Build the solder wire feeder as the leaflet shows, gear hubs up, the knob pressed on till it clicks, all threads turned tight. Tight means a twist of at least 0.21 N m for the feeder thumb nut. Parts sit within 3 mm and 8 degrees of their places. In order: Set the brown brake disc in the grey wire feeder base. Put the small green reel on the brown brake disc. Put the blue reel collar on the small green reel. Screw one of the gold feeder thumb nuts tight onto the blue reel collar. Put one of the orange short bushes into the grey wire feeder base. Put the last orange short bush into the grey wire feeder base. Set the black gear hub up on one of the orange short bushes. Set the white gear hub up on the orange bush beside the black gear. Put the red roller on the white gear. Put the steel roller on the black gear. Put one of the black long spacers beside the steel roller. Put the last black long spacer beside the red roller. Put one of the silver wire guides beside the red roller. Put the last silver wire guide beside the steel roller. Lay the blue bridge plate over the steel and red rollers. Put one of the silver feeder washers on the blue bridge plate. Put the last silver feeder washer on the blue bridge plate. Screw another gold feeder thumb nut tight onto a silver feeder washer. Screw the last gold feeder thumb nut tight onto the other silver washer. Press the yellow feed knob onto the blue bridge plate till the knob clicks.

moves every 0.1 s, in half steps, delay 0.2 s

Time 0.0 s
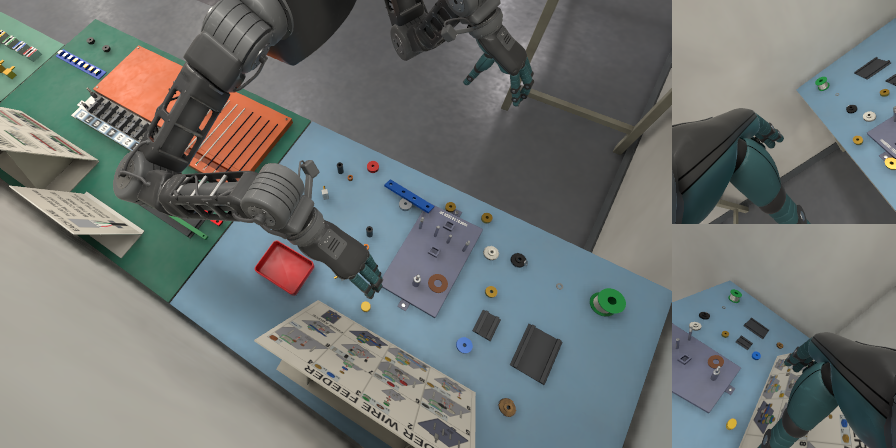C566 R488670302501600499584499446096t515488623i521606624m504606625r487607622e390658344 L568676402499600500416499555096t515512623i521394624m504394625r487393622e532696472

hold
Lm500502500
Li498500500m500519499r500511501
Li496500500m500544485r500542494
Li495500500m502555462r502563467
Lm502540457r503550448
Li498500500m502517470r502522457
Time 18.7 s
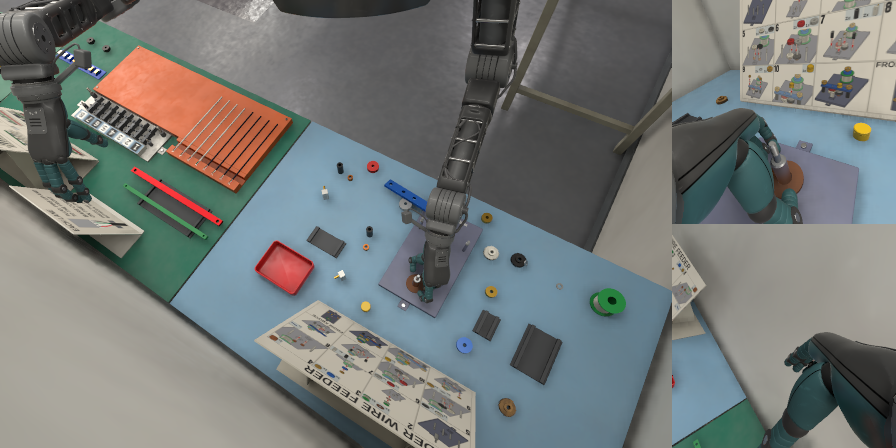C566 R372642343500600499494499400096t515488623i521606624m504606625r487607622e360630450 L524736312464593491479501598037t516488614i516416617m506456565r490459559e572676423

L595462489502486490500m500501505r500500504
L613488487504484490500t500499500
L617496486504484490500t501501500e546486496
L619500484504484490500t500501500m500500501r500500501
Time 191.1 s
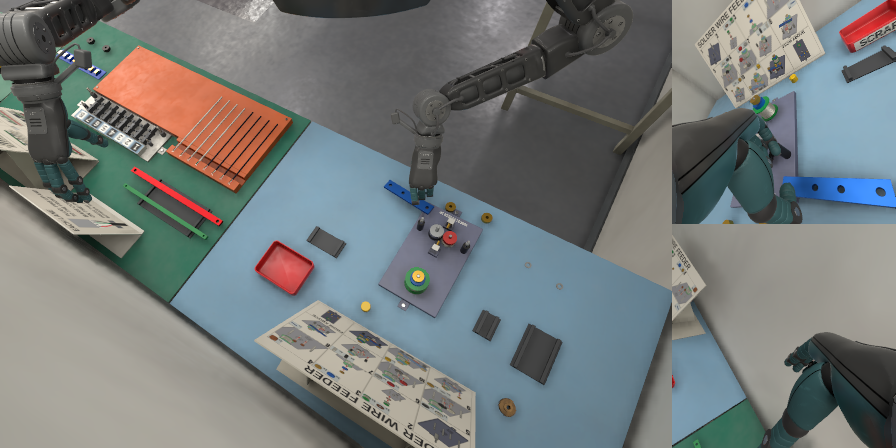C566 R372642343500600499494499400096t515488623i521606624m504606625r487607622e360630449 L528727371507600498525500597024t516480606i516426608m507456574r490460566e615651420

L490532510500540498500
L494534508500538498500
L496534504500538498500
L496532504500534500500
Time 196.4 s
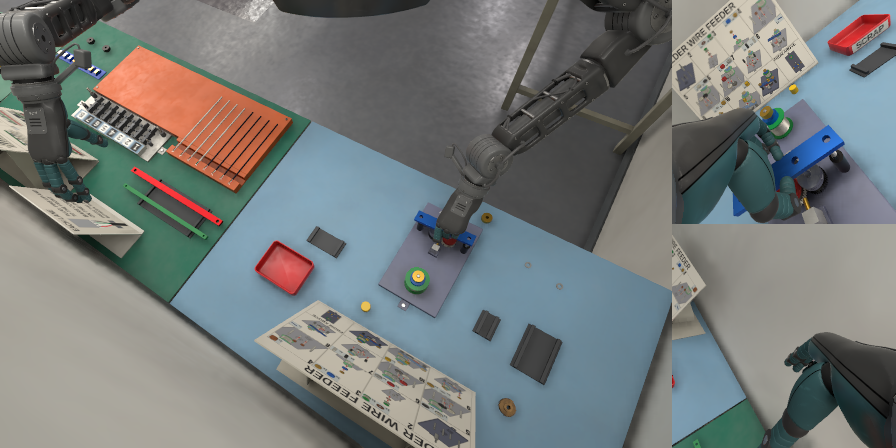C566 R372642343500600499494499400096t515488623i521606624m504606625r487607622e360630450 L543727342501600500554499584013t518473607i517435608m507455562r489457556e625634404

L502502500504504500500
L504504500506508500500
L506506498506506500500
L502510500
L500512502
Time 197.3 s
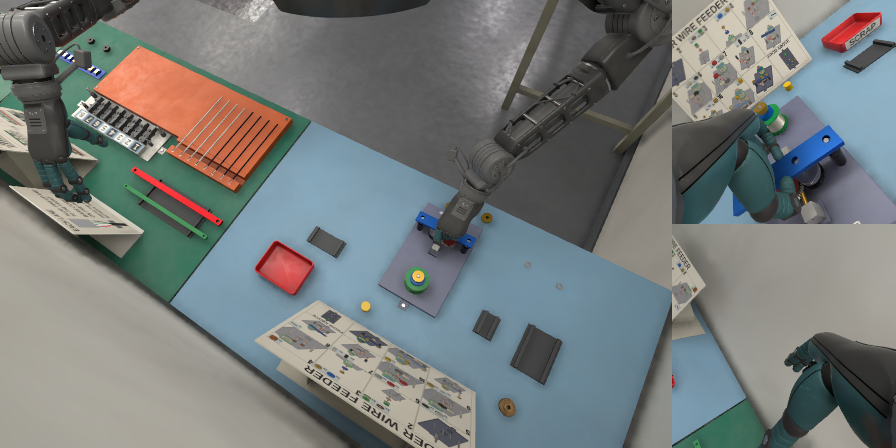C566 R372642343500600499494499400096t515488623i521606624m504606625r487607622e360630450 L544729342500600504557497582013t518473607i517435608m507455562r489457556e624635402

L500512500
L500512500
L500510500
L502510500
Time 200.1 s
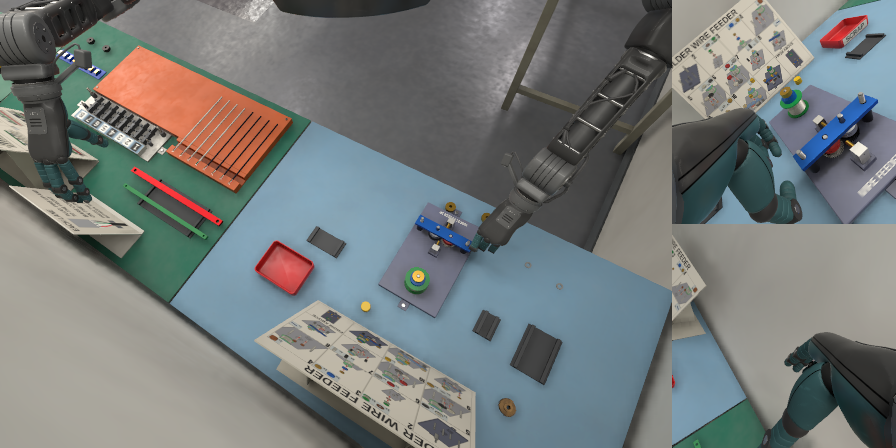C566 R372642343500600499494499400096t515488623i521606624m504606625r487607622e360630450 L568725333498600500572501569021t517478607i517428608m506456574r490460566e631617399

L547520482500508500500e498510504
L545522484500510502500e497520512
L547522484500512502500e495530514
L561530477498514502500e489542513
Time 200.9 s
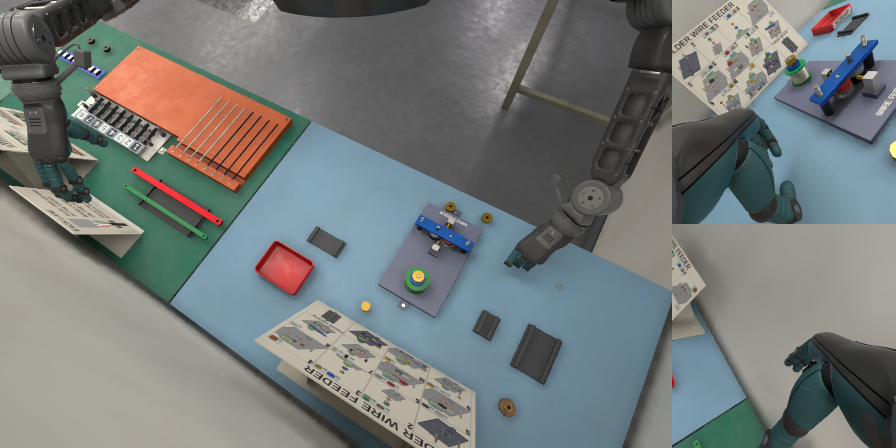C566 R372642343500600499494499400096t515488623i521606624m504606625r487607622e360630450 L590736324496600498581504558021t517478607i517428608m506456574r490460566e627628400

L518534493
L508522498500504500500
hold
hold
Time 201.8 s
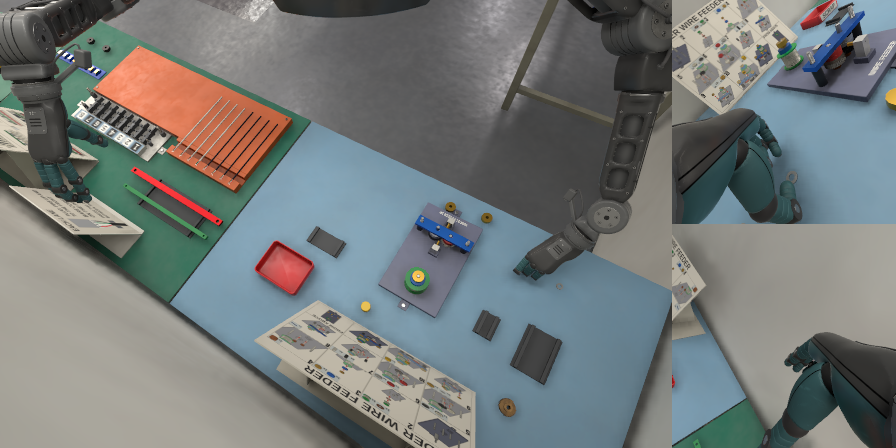C566 R372642343500600499494499400096t515488623i521606624m504606625r487607622e360630450 L595744323496600498585505553019t517477607i517429608m506456574r490460566e622635398

L502510502
L500512500t500499500
L500514500t500502500
L502512500t500499498i501505498m500500499r500500499
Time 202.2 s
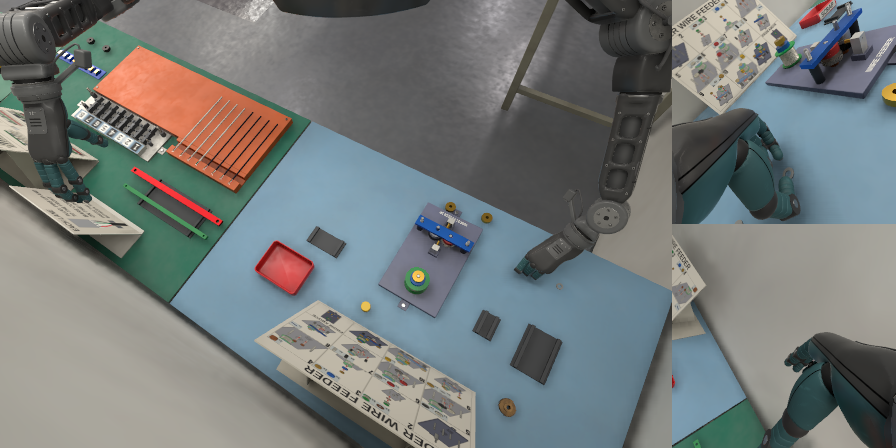C566 R372642343500600499494499400096t515488623i521606624m504606625r487607622e360630450 L595746323496600498585505553013t517473607i517434608m506456574r490460566e622637398

L500512500t500500499i500501499m500500501r501500500
L500508500t501496499i501504499m500500499r500500499
Lt501499501i500498501m500500501r500500501
L500500500
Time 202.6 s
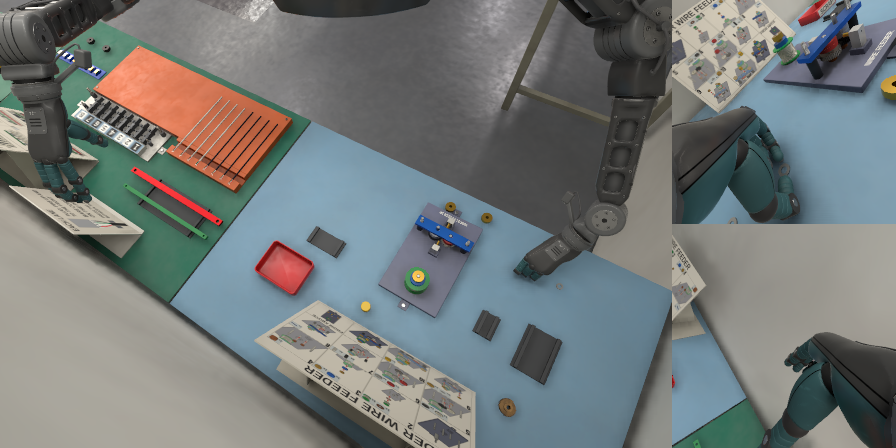C566 R372642343500600499494499400096t515488623i521606624m504606625r487607622e360630450 L595748323496600498585505553010t517472605i518437607m507456573r490460565e620638398

L498500500
Lt500500501
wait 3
L496502498
hold
L496502498
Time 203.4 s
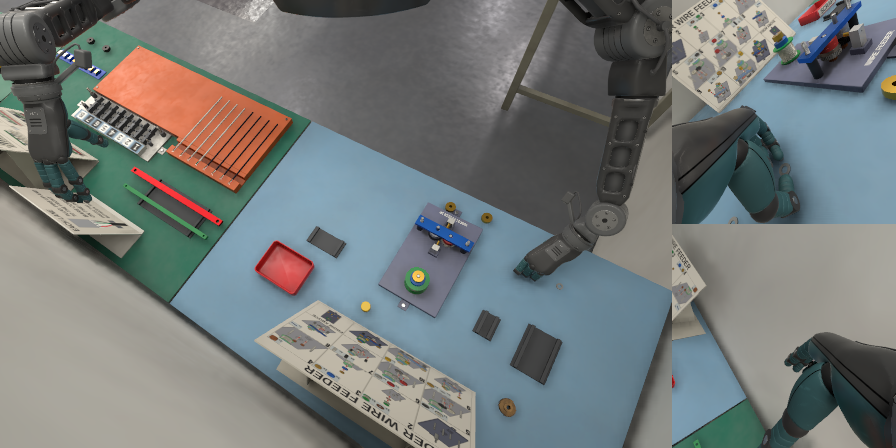C566 R372642343500600499494499400096t515488623i521606624m504606625r487607622e360630450 L595747323496600498585504553011t518471606i518435608m506456574r490460566e620638398

L496502498
Lt499501501
hold
hold
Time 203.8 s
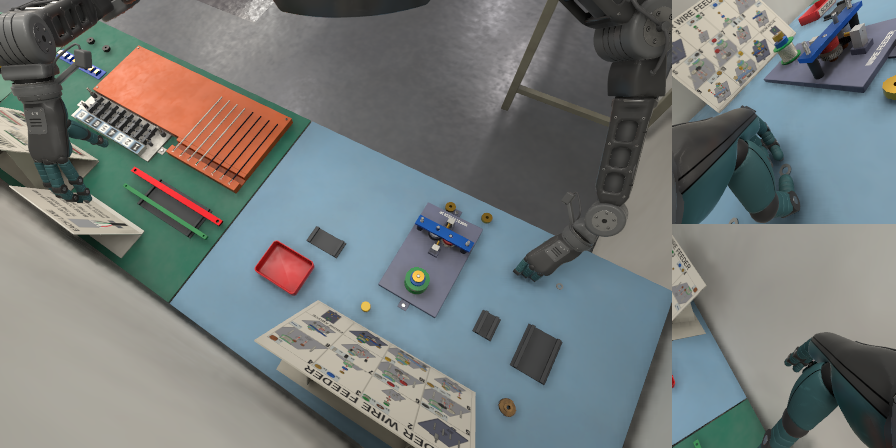C566 R372642343500600499494499400096t515488623i521606624m504606625r487607622e360630450 L595747323496600498585504553011t518471606i518435608m506456574r490460566e620638397

Lt500495500i500505500
L498504500
Li500505500
L498502500i501505500
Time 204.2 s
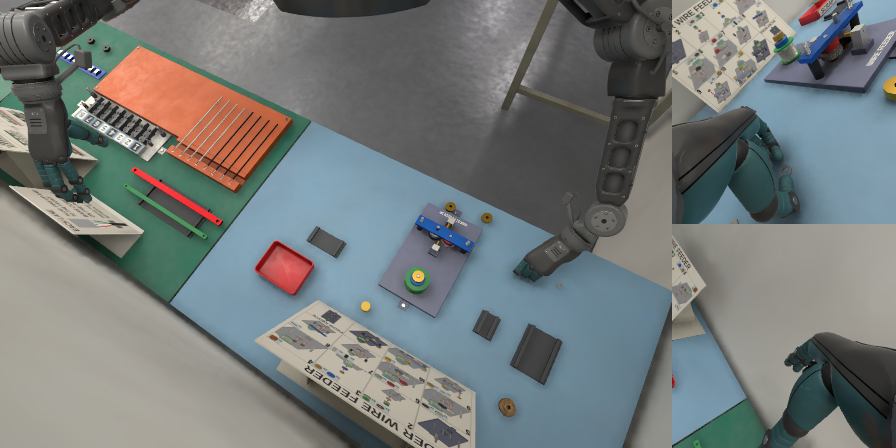C566 R372642343500600499494499400096t515488623i521606624m504606625r487607622e360630450 L595747323496600498585504553007t517469606i518438608m507456574r490460566e620638397

Lt500498500i501505500
Lt500498500i501505500
Lt500501500i500501500
Lt500498498i500502498m500500499r500500498
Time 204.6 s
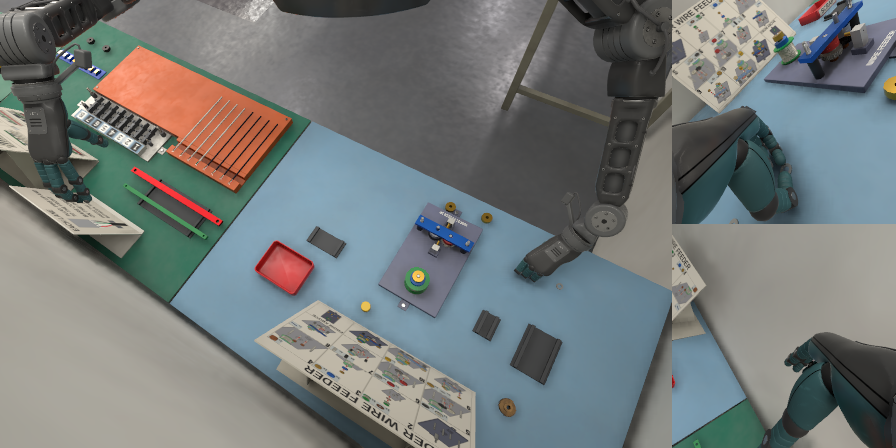C566 R372642343500600499494499400096t515488623i521606624m504606625r487607622e360630450 L595747322496600498585505553003t518468607i519443608m507456574r490460566e620638397

Lt500497498i500503498m500500497r500500497
Lt500496498i500504498r500500497
Li501505498m500500497r500500497
Lm500500497r500500497
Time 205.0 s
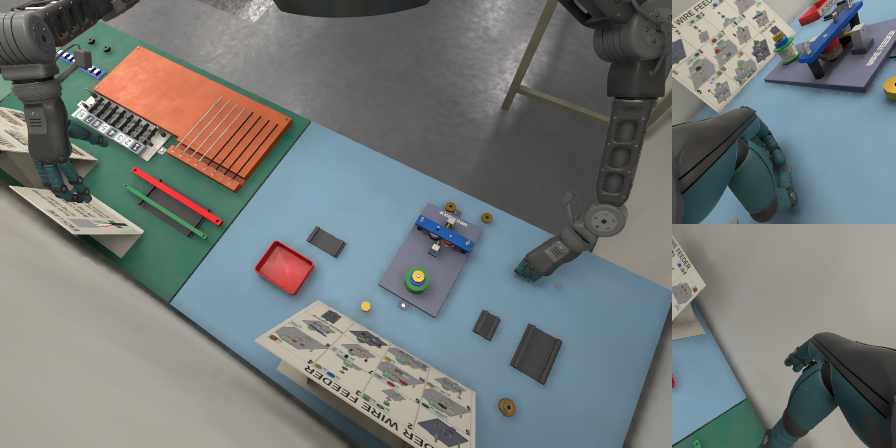C566 R372642343500600499494499400096t515488623i521606624m504606625r487607622e360630450 L595747323496600498585505553003t518467606i518442608m507456572r490460563e620638397

Lm500500497r500500497
hold
Lm500500497r500499497
L498498500
L498482502
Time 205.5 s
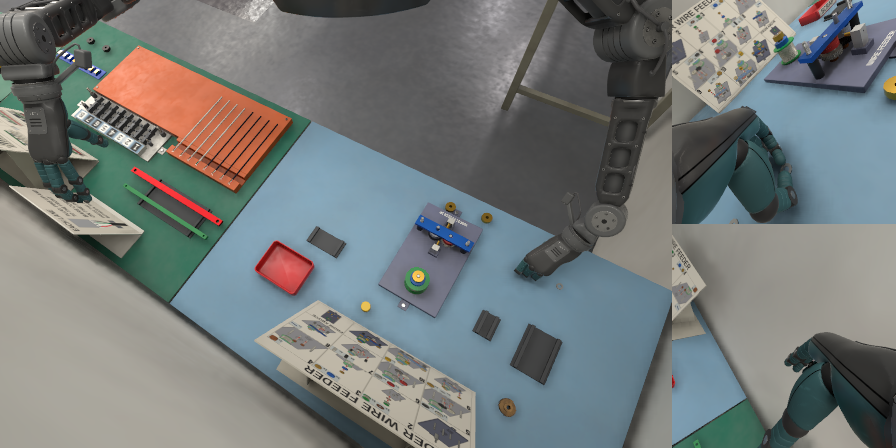C566 R372642343500600499494499400096t515488623i521606624m504606625r487607622e360630450 L595747323496600498585505553003t518467606i518442608m507456568r490460560e620638397

L494462502500498500500m500499498r500499499
L480438509500496500500t500498499
L457426518500494500500t500499499i501504498m499500500r500499500
L433428529500494500500m500501502r500500502
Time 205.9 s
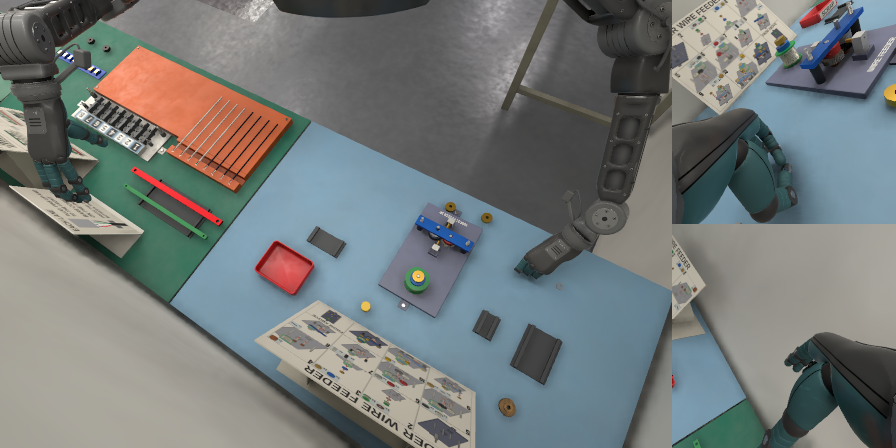C566 R372642343500600499494499400096t515488623i521606624m504606625r487607622e360630450 L594742323496600498584504554003t518467606i518442608m507456565r490458558e624633400

L416440534500492500500
L406454537500494502500r500501502
L406466539500494502500t500498499i500504498e510462490
L416476536500494500500i501505497r500500499
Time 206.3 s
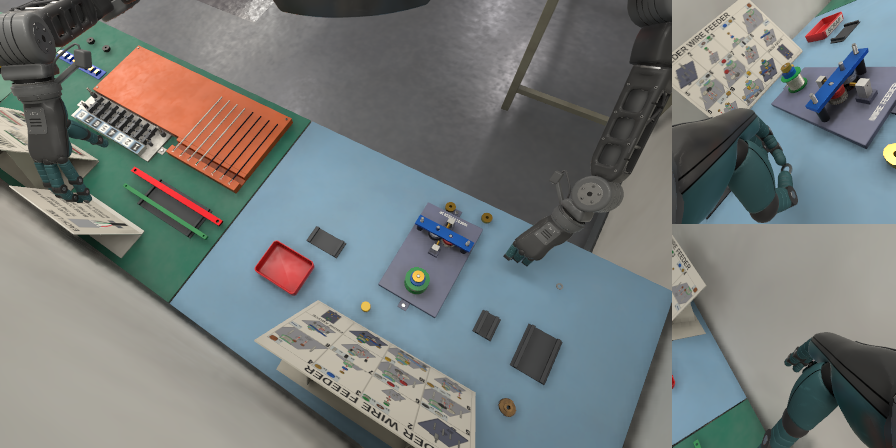C566 R372642343500600499494499400096t515488623i521606624m504606625r487607622e360630450 L580729329497600498582504558003t518467607i519442608m507456567r490458559e630621403

L429480529500494502500t500497498m500499499
L435486527m500499498r500499498
L428488531502496502500e496522510
L420488532500494500500e493536518
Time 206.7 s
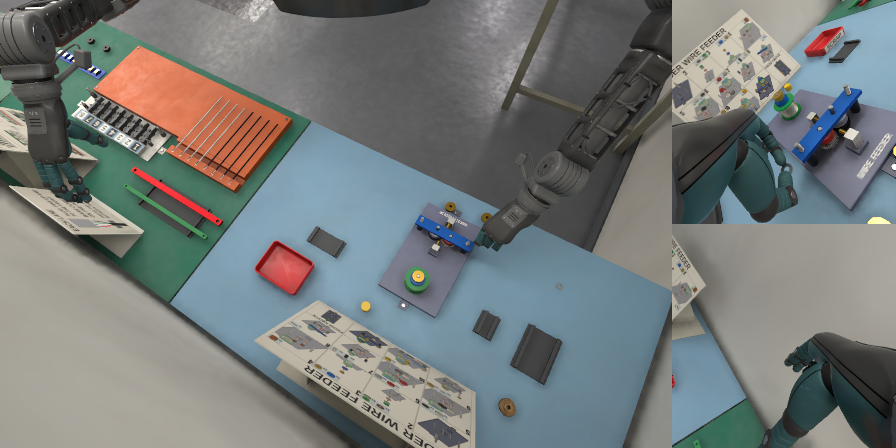C566 R372642343500600499494499400096t515488623i521606624m504606625r487607622e360630450 L563724336496600497580505560003t518467607i519442608m507456566r490458558e631618401

L414490538500494500500e489546519
L408492538500494500500e483554515
L406496537500492500500e477560513
L414504534
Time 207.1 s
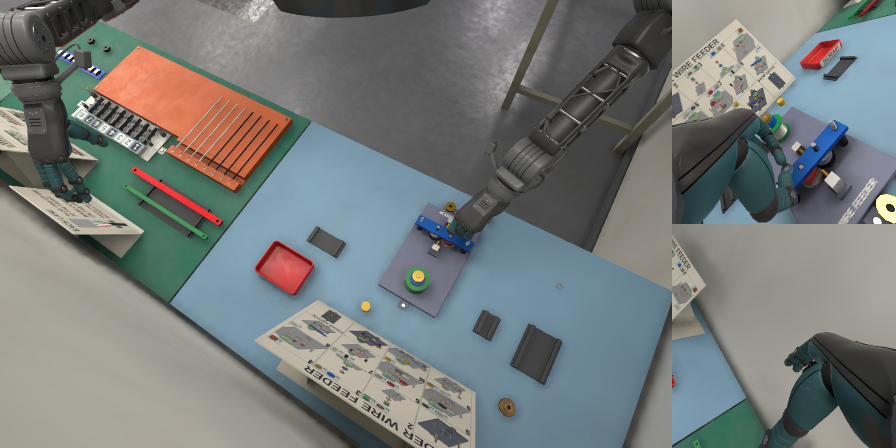C566 R372642343500600499494499400096t515488623i521606624m504606625r487607622e360630450 L548722343496600498578505563003t518467607i519442608m507455565r490458558e629626404

L431516529498494500500
L457526518
L475528511500498500500
hold
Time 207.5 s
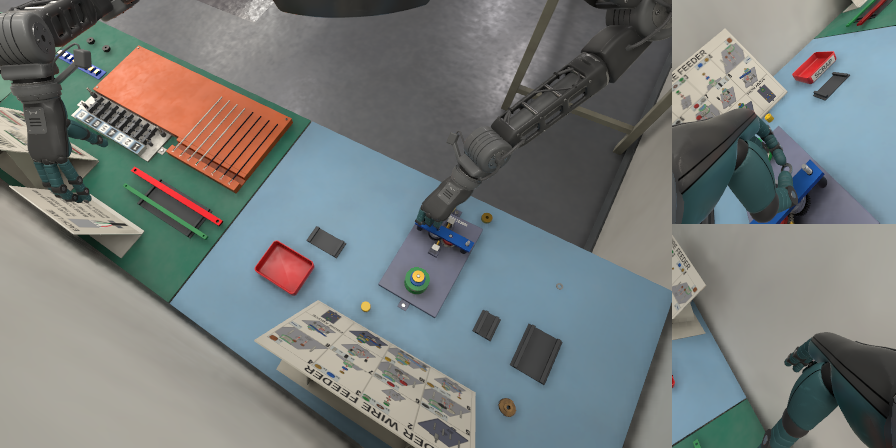C566 R372642343500600499494499400096t515488623i521606624m504606625r487607622e360630450 L532723349496600497575505566003t518467607i519442608m507455565r490458558e624638406

L498506500
hold
hold
hold
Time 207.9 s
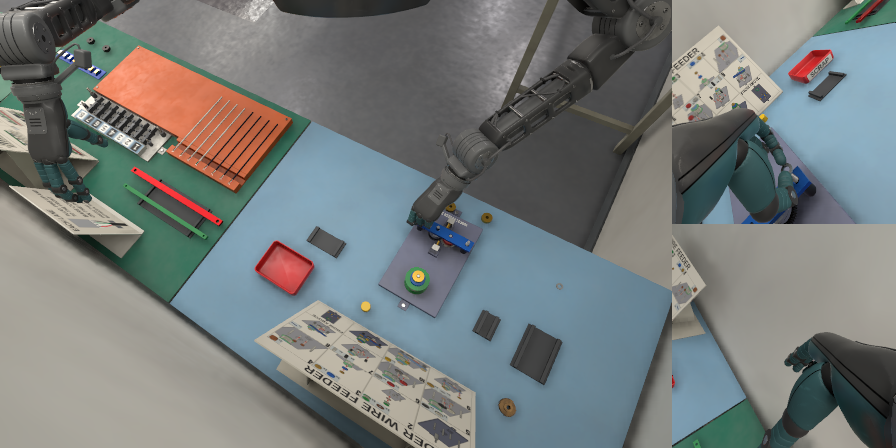C566 R372642343500600499494499400096t515488623i521606624m504606625r487607622e360630450 L530726350496600497574505567003t518467607i519442608m507455565r490458558e622640406

L502502498502498496500
L504506496502500492500
L502508496502500494500
L502510498
L500512502
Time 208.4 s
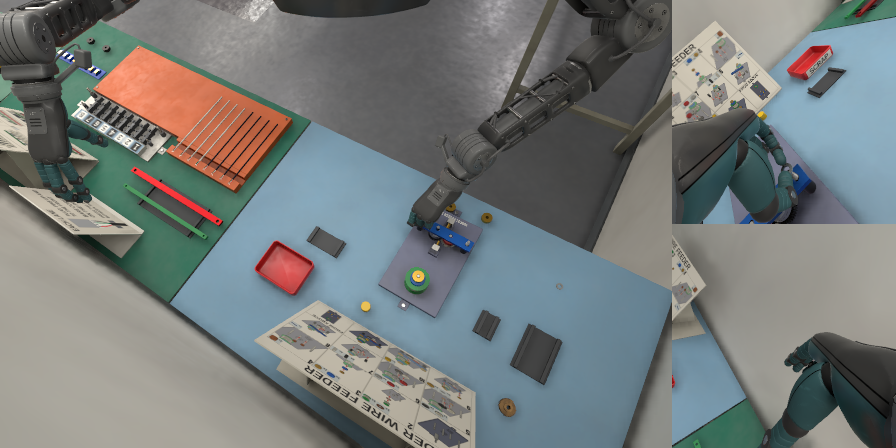C566 R372642343500600499494499400096t515488623i521606624m504606625r487607622e360630450 L531727349500600498574501567003t518467607i519442608m507455565r490458558e622640405

L500514502
L500514500
L500514500
L500512500
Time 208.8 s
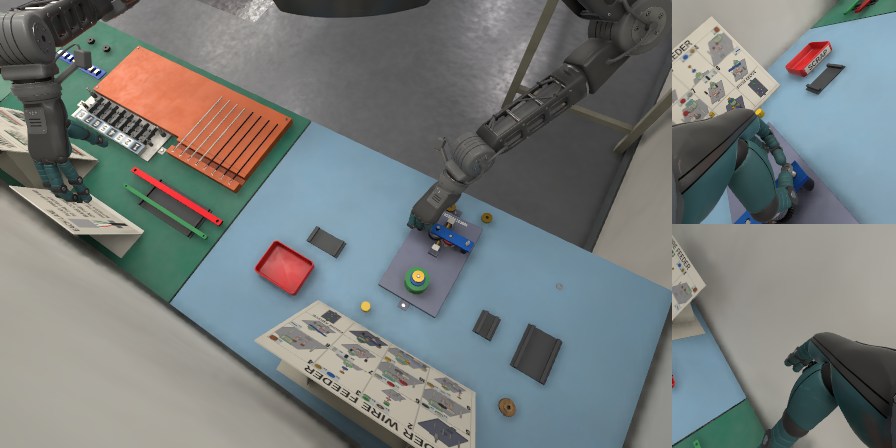C566 R372642343500600499494499400096t515488623i521606624m504606625r487607622e360630450 L531730350500600499574501567003t518467607i519442608m507455565r490458558e621641405

L500512500
L500512500
L500512500
L500508500
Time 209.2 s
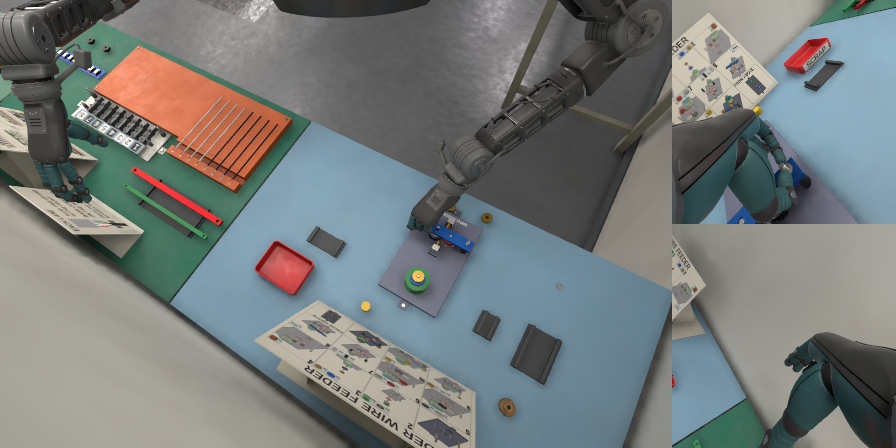C566 R372642343500600499494499400096t515488623i521606624m504606625r487607622e360630450 L531732350500600499574501567003t518467607i519442608m507455565r490458558e620643406

hold
L500500500
hold
hold
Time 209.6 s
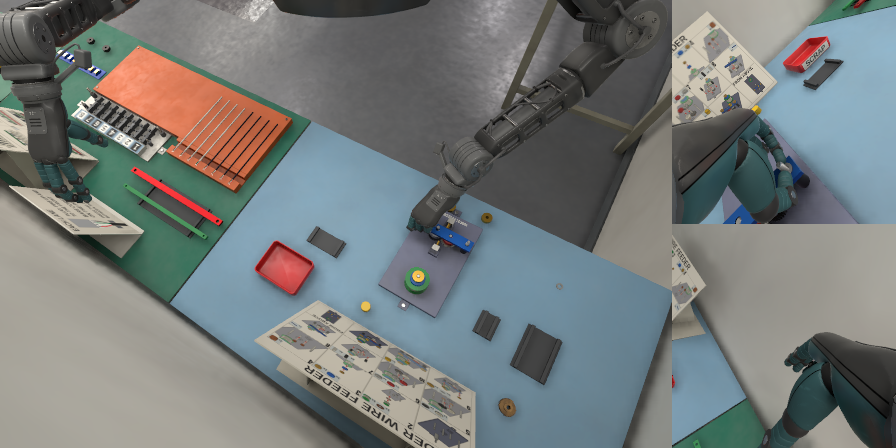C566 R372642343500600499494499400096t515488623i521606624m504606625r487607622e360630450 L531733349500600499574501567003t518467607i519442608m507455565r490458558e620643406

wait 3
L500498500t500498499i500503499
Lt500499500i500501500
Lt500502500i500498500
L500494500t500505500i500496500
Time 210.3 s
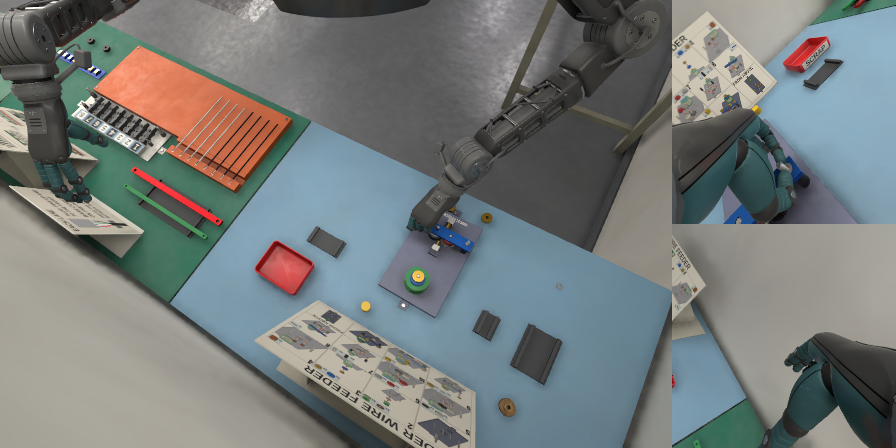C566 R372642343500600499494499400096t515488623i521606624m504606625r487607622e360630450 L531733350500600499574501567003t518467607i519442608m507455565r490458558e620643406

L502472500t500506500i499492500m500500502r500501502
L508450496t500503500m500501505r500501505
L537442482500498500500m500501507r500501505
L570450465r500501505
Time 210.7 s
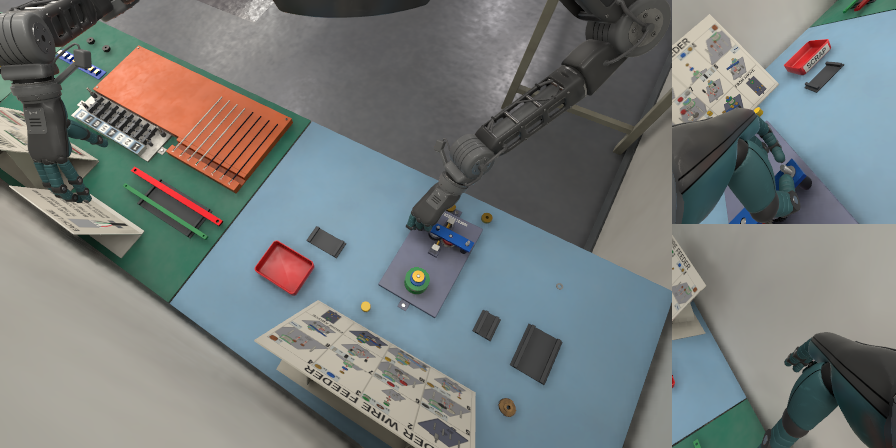C566 R372642343500600499494499400096t515488623i521606624m504606625r487607622e360630450 L531728349500600499574501567012t518472607i518435608m507456567r490459560e622640406

L594470453500496500500m500500504
L605492447t499500500r500501502
L605510447500498502500r500500501
L605516447500498502500r500500501
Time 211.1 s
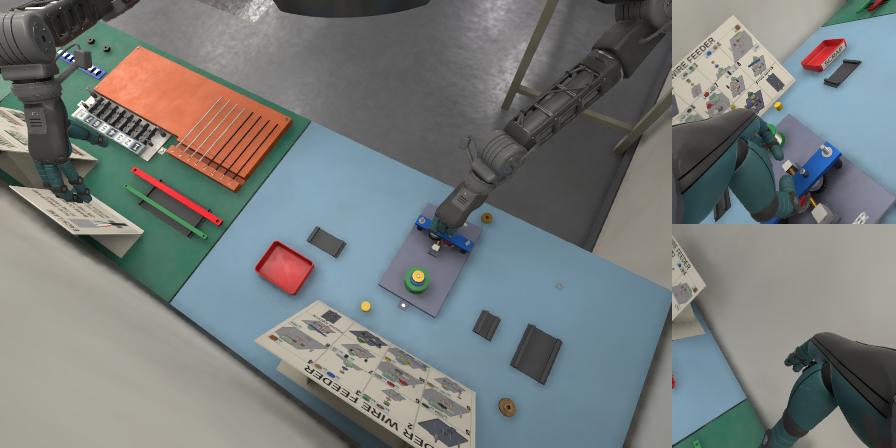C566 R372642343500600499494499400096t515488623i521606624m504606625r487607622e360630450 L548721341500600499573501568012t518472607i518434608m507457573r490460565e629627405

L599518451500496502500
L590518456
L584520458500496500500
L582520458e498504498
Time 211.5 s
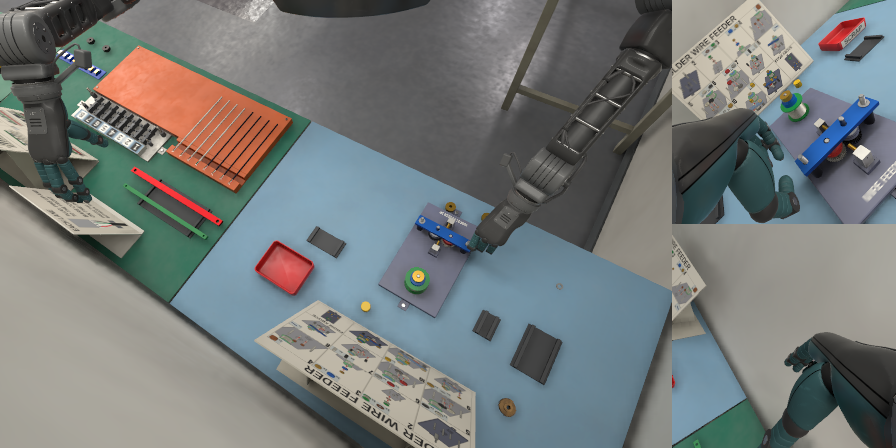C566 R372642343500600499494499400096t515488623i521606624m504606625r487607622e360630450 L568725331498600498572502570012t517472607i518434608m507456574r490460566e631620402

L584520456498498502500e494526508
L590524454498498502500e490536510
L598528453
L601532449500498500500
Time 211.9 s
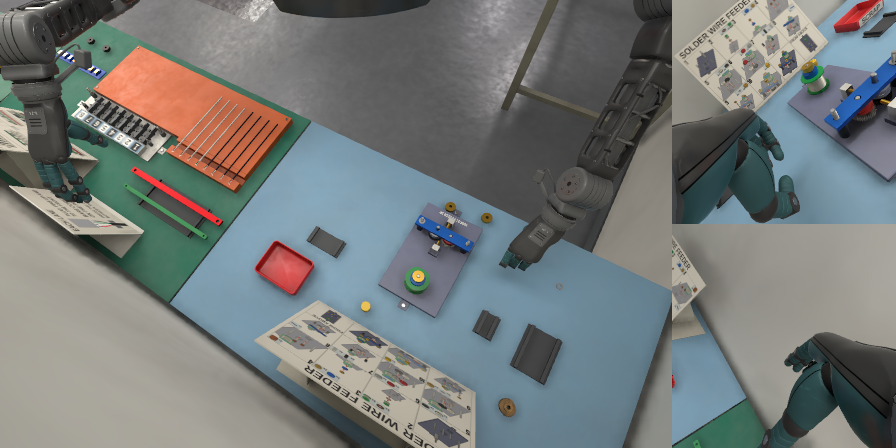C566 R372642343500600499494499400096t515488623i521606624m504606625r487607622e360630450 L585729322498600498570503571012t517472607i518434608m507456574r490460566e629624403

L599536449500496502500
L586542456
L570544467498498500500
L545544478
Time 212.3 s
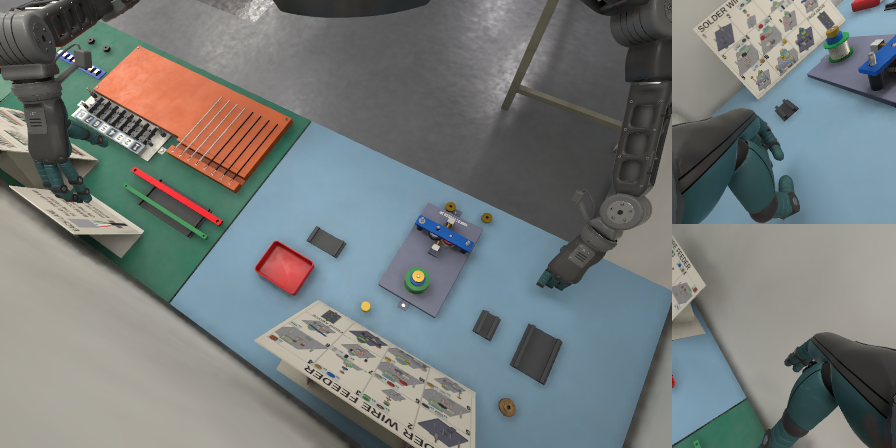C566 R372642343500600499494499400096t515488623i521606624m504606625r487607622e360630450 L606737311496600498569504572012t517472607i518434608m507456574r490460566e623635399

L525538487
L510524494500498498500
hold
hold
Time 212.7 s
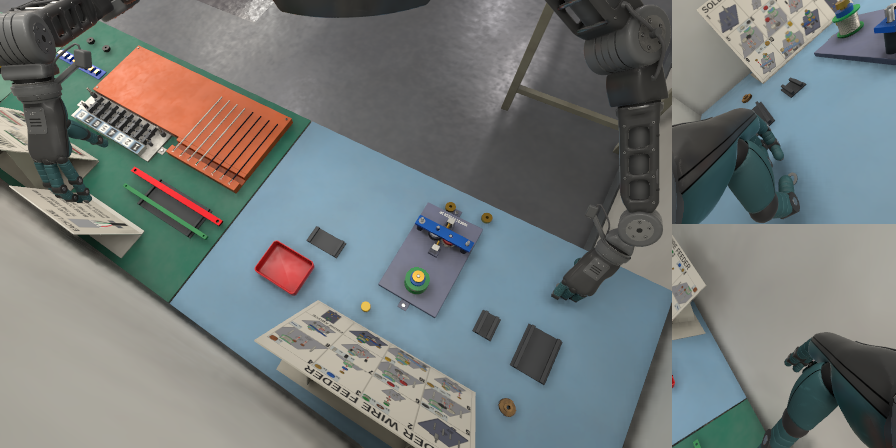C566 R372642343500600499494499400096t515488623i521606624m504606625r487607622e360630450 L611744309496600497568505573012t517472607i518434608m507456574r490460566e616642394

L500500500
hold
hold
hold
L500502504
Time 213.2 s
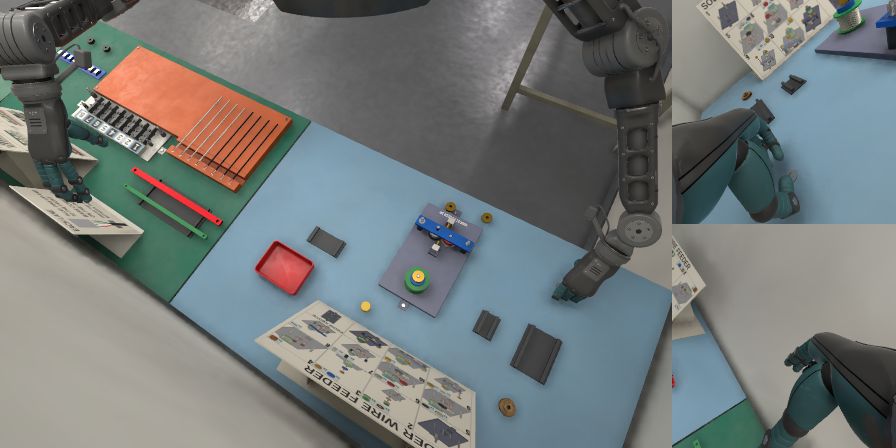C566 R372642343500600499494499400096t515488623i521606624m504606625r487607622e360630450 L611744309497600497568504573012t517472607i518434608m507456574r490460566e616642394

L502506506
L502510506
L500512502
L500512502
L502512500
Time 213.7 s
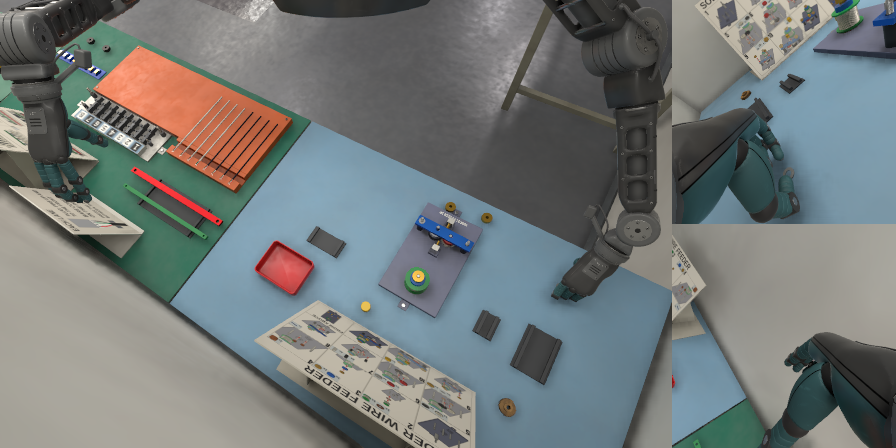C566 R372642343500600499494499400096t515488623i521606624m504606625r487607622e360630450 L611745309497600497568504573012t517472607i518434608m507456574r490460566e615643394

L500512500
L498510500
hold
L500500500i499500499
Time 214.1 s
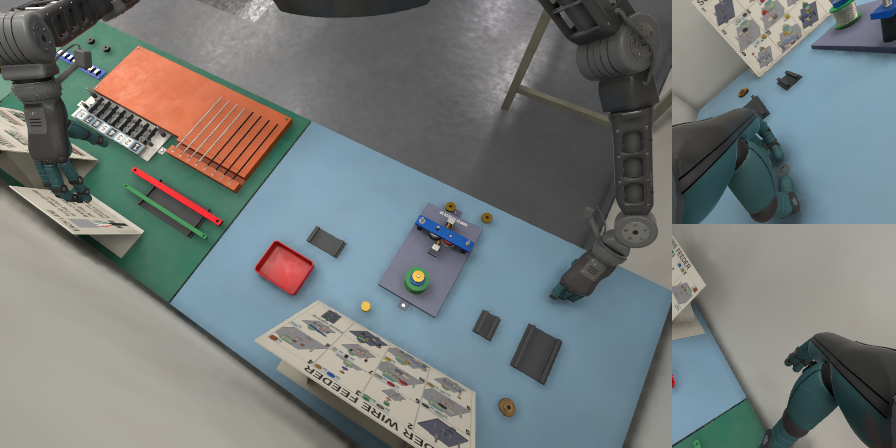C566 R372642343500600499494499400096t515488623i521606624m504606625r487607622e360630450 L611747310497600497568504573012t517472606i518434608m507456574r490460566e614645394

hold
hold
Lt501500500
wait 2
L498500496t500499500
L498500494
hold
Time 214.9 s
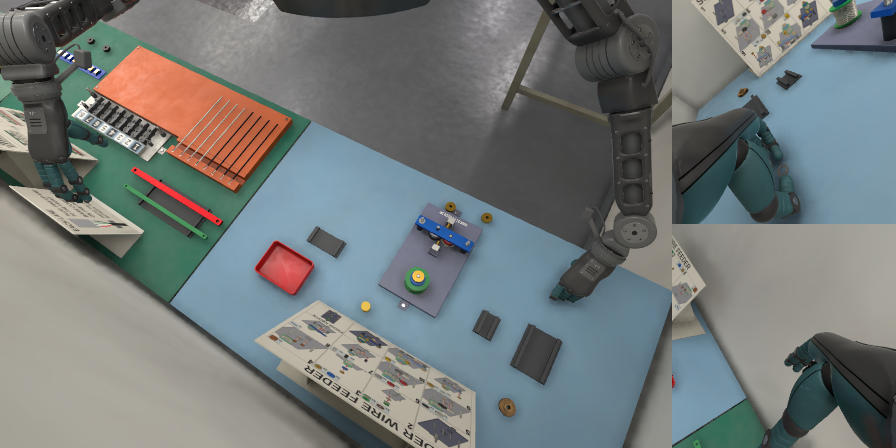C566 R372642343500600499494499400096t515488623i521606624m504606625r487607622e360630450 L611747309497600497568504573011t518472606i517434607m507456574r490460566e614645393

L500500498
hold
Lt500501500
hold
Lt500496500i501505500
L500502500
Lt500496500
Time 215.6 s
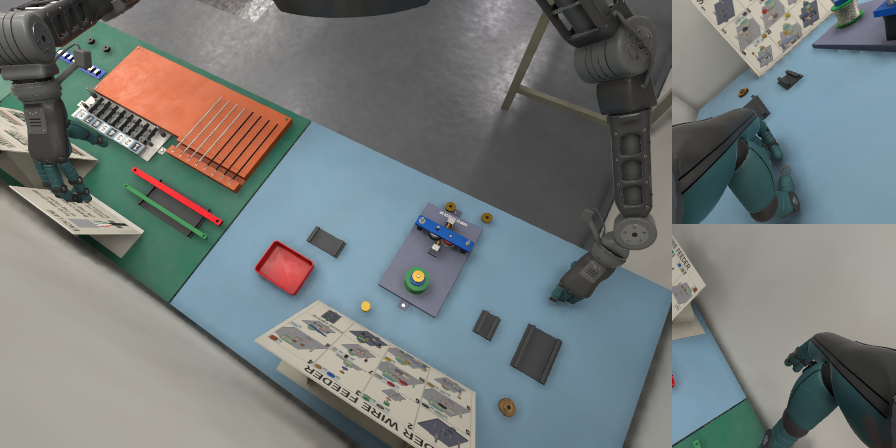C566 R372642343500600499494499400096t515488623i521606624m504606625r487607622e360630450 L611747309497600497568504573011t518472606i517434607m507456574r490460566e613645393

L500502500t500498500i500505500
Lt500498500
Lt500498500i500505500
Lt500501500i500501500
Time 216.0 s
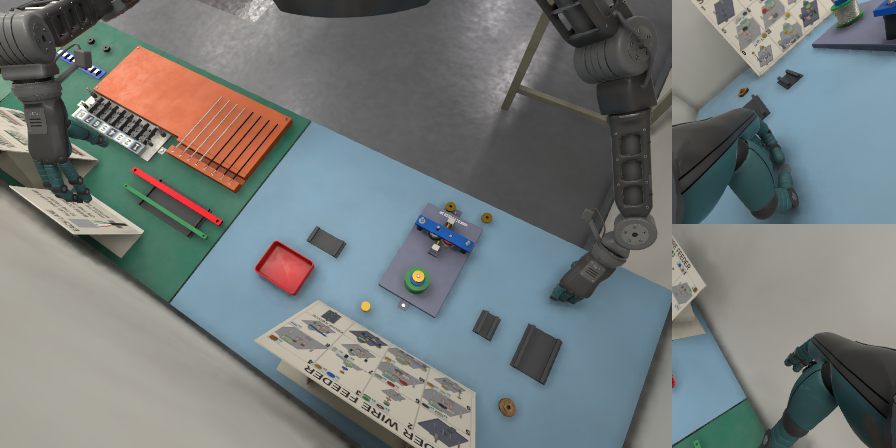C566 R372642343500600499494499400096t515488623i521606624m504606625r487607622e360630450 L611748309497600497568504573004t518467606i518441608m507456574r490460566e613645393

Lt500499499i501502499m500500499r500500499
Lt500497498i501503498m500500497r500500497
Lt500496498i501504498
Lm500500497r500500497
L498504500m500500497r500500497
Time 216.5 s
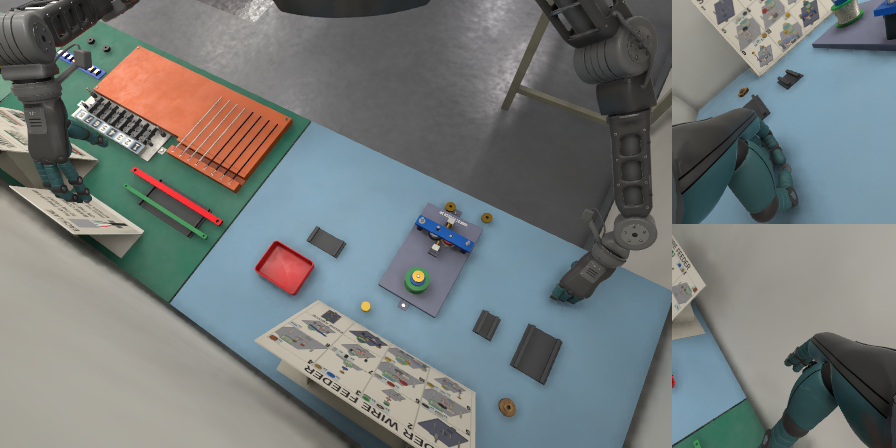C566 R372642343500600499494499400096t515488623i521606624m504606625r487607622e360630450 L611748309497600497568504573003t518467606i519442608m507456572r490460564e613645393

Lm500500497
Lm500500497r500500497
hold
L498498500t500497499m500500497r500499498
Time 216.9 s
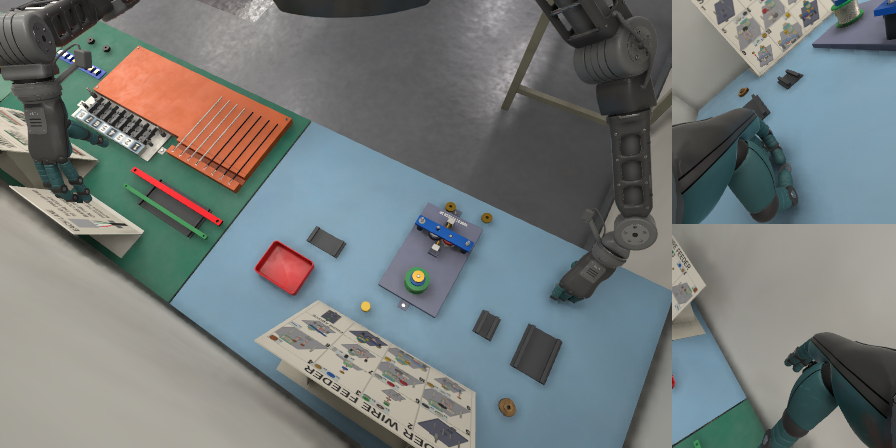C566 R372642343500600499494499400096t515488623i521606624m504606625r487607622e360630450 L611748309497600497568504573003t518467606i519442608m507456568r490460560e613645393

L494484502500504500500
L486466505500510500500
L467452516500522500500m500499499r500499499
L441448527500532500500
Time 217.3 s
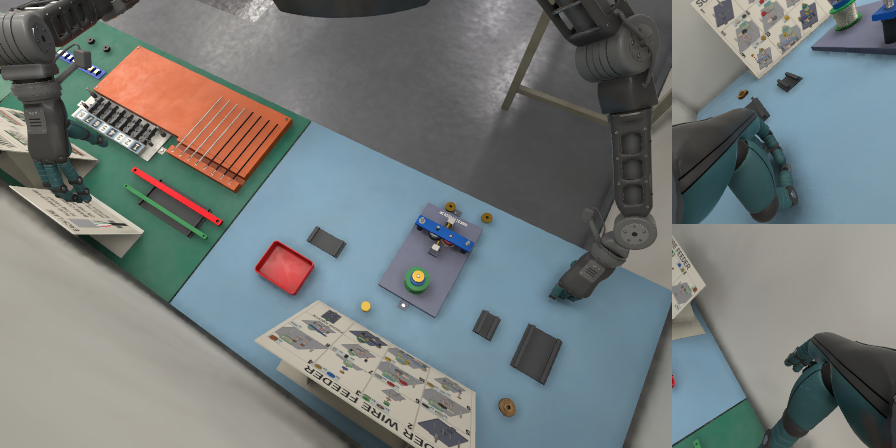C566 R372642343500600499494499400096t515488623i521606624m504606625r487607622e360630450 L609745309497600497570504571003t518467607i519442608m507456565r490459558e616643394

L420454538500538500500
L412460540500538500500
L410464540500538502500e520472507
L408466540502540502500
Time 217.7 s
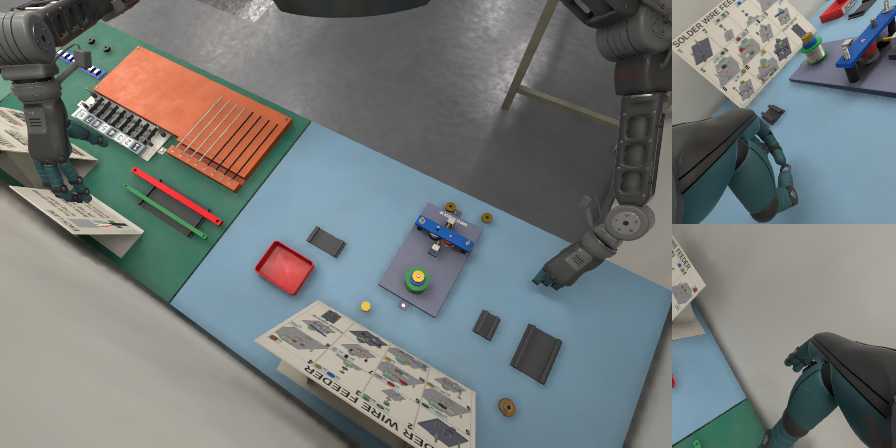C566 R372642343500600499494499400096t515488623i521606624m504606625r487607622e360630450 L596735316497600497585504552003t518467607i519442608m507455564r490458557e622636399

L408468540502540502500
L408468540500540500500
L410470542500540500500
L412472540500538500500
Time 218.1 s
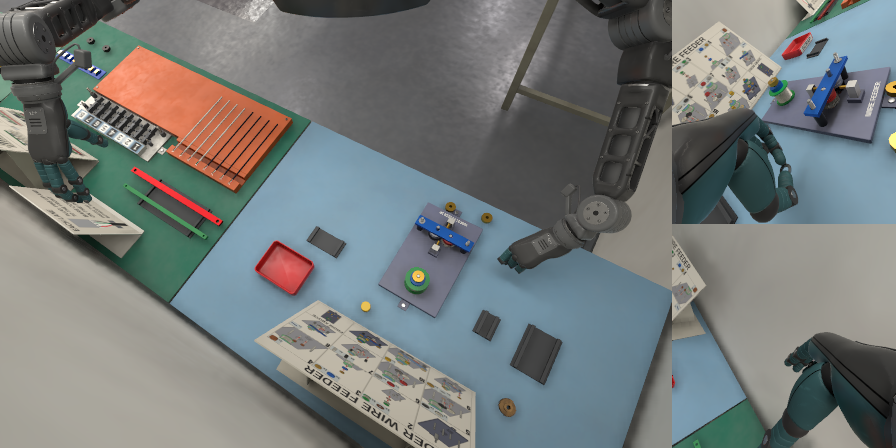C566 R372642343500600499494499400096t515488623i521606624m504606625r487607622e360630450 L577728324496600499596504527003t518467607i519442608m507455564r490458557e625632399

L416480536502534500500
L426490532502530500500
L447504523502524502500
L467516514500518502500
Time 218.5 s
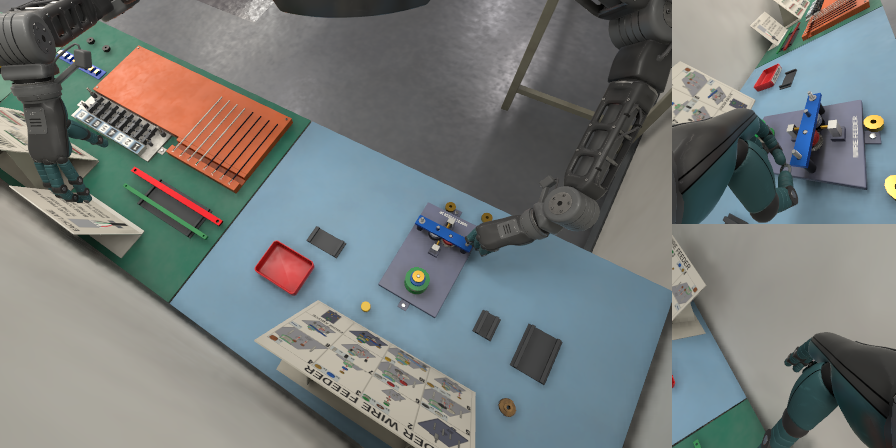C566 R372642343500600499494499400096t515488623i521606624m504606625r487607622e360630450 L559724332496600500600504501003t518467607i519442608m507455564r490458557e624633397

L484514507
hold
hold
hold
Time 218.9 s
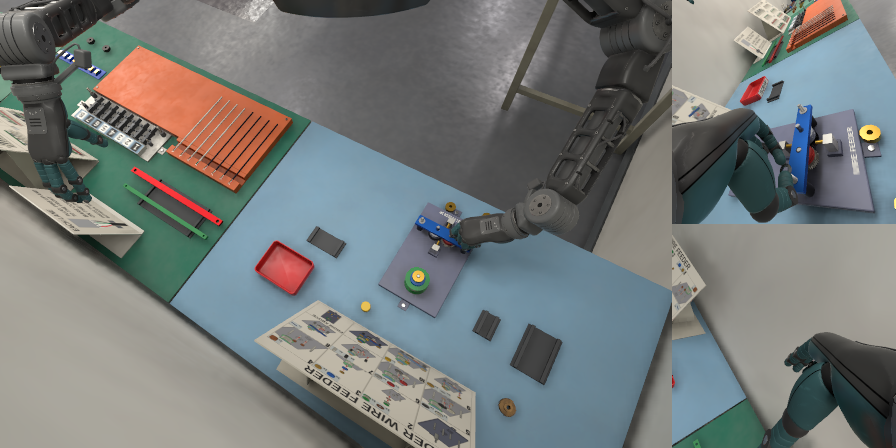C566 R372642343500600499494499400096t515488623i521606624m504606625r487607622e360630450 L556726334495600500600505495003t518467607i519442608m507455564r490458557e621636396

hold
L502502498500500498500
L502504494500500494500e499496488
L500508492500500492500
L500510494500500494500
